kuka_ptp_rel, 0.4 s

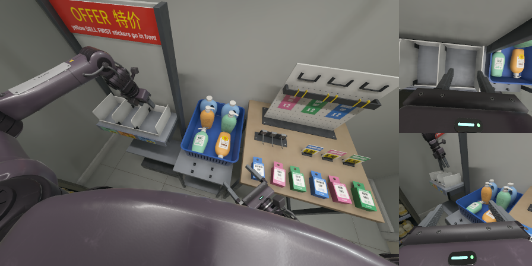R joints -27 74 -56 130 35 15 -154, 294 -107 332, 70 69 -17, 70 -71 0, 110. L joints 77 69 -77 94 -71 -9 -73, 555 369 381, 34 -7 -94, -9 -100 4, 56. Torso joints 771. Base. Camera 122 14 869, 54 10 -84, 19 -98 0

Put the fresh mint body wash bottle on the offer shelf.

R: PTP_REL {A1 -0.04, A2 0.21, A3 0.03, A4 0.27, A5 0.08, A6 -0.12, A7 0.00}
L: PTP_REL {A1 -2.43, A2 -5.69, A3 -1.47, A4 11.43, A5 4.05, A6 -10.11, A7 14.64}
L: GRIP(100.5)
SET_torso({t1 -1.4})
